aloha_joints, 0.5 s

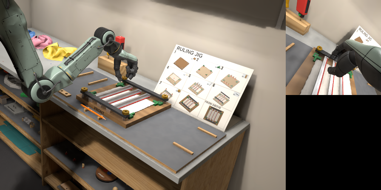R joints 7 12 114 -1 -83 1, 647 -52 875, 11 -2 -99, 98 -15 11, 34, tips 19 30 148, 31 83 150, 8 83 150, -13 49 79. Torso joints 591. Base. Camera -349 -937 1406, 72 55 -42, 65 -75 12
[0.117, 0.216, 1.995, -0.020, -1.452, 0.025, 0.29, 0.019, 0.030, 0.148, 0.031, 0.083, 0.150, 0.008, 0.083, 0.150, -0.013, 0.049, 0.079, 0.591, 0.000, 0.000, 0.000]

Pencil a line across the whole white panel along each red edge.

[0.356, 0.037, 2.130, 0.251, -1.352, -0.279, 0.29, 0.019, 0.030, 0.148, 0.031, 0.083, 0.150, 0.008, 0.083, 0.150, -0.013, 0.049, 0.079, 0.591, 0.000, 0.000, 0.000]
